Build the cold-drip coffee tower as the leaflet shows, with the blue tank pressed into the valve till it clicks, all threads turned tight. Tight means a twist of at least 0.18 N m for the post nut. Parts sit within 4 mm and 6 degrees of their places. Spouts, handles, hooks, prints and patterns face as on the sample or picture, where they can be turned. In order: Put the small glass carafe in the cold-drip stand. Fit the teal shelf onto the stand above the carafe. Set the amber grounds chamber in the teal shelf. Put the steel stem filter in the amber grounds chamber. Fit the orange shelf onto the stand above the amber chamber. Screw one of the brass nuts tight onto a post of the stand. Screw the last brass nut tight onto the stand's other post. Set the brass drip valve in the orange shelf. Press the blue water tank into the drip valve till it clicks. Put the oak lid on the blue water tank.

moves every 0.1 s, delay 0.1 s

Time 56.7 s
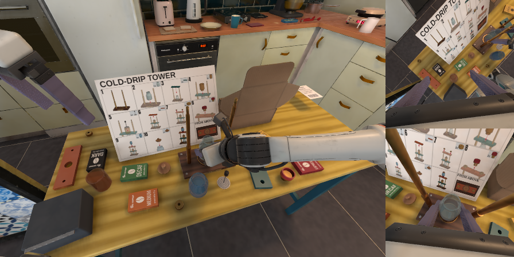C546 R512614330471576558590501544057e601540276 L428557314508598519592500461128e369516254 E508546

hold
R501503501500500499500
R502507501
R501509500
R501509500
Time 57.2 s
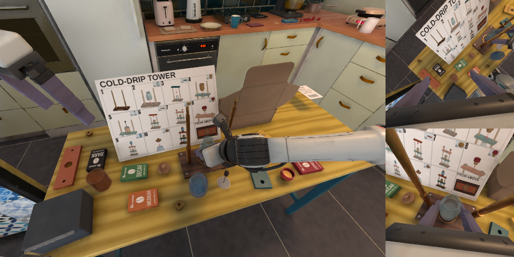C546 R512615331472577558590500544057e601541276 L428557314508598519592500461128e369516254 E508546

R500509500
R500508500
R500504500
hold
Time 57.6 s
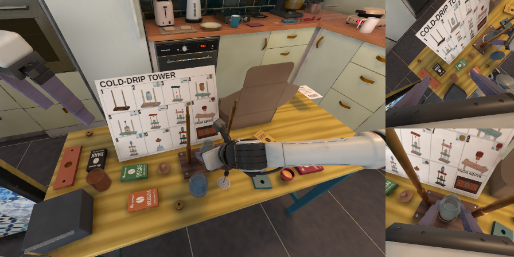C546 R512619331472577558590500544057e601544276 L428557314508598519592500461128e369516254 E508546

hold
R500501500500501500514
hold
hold
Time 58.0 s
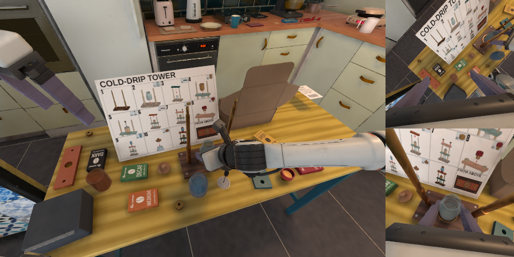C546 R512619331472576558590500543057e601544276 L428557314508598519592500461128e369516254 E508546

hold
hold
hold
R501496498
R503491494
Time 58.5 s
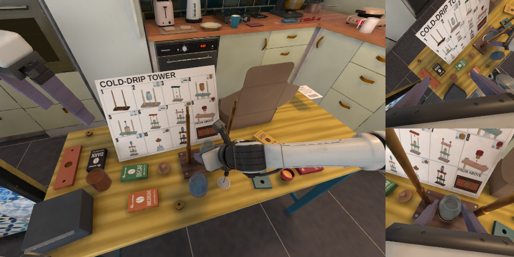C546 R512620331472577558590500543071e601544276 L428557314508598519592500461128e369516254 E508546

R505486489
R507481486e510486495
R509477483e513482493
R510475481
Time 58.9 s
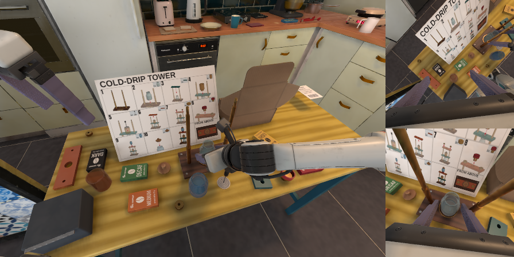C546 R514614326472576558590500543071e604541274 L428557314508598519592500461128e369516254 E508546

R514476482498501499500
R520480485494503497500
R526487492491506495500
R529496499488508495500e506481494
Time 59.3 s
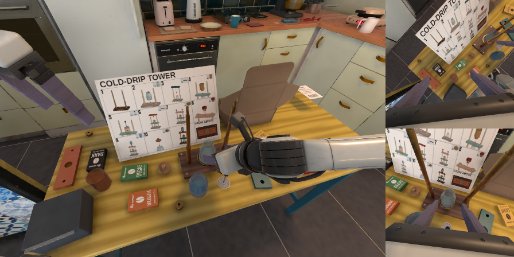C546 R521604319475579556591500541071e610533270 L428557314508598519592500461128e369516254 E508546

R531502503486509495500e505484495
R531505504486509495500e502489497
R530507504486509495500
R530509504485509496500
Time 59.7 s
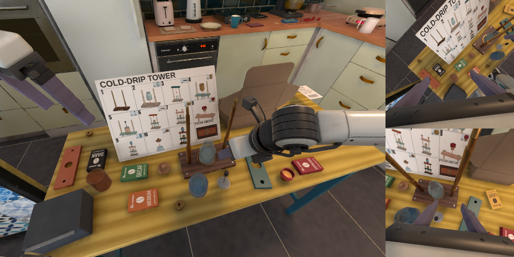C546 R534604319488590542596499529071e612527268 L428557314508598519592500461128e369516254 E508546

R530510505485509497500
R530511505486509497500
R529511505486509497500
R528511505485509498500
